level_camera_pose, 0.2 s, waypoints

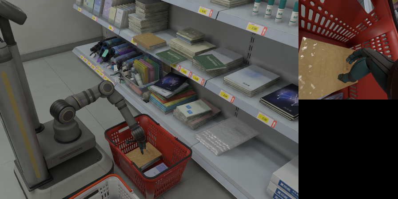R -42 1251 1269, 15 97 -21, 10 20 98, 45, tips 13 11 105, 17 69 105, 4 69 105. Base. Camera 1378, 0 56 83, 100 0 0
R490813567515597479510520598045t500500500i500500500m500500500 B500500500

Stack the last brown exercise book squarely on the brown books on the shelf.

R484811573516596477476526593042t500501500i500498500m500499500
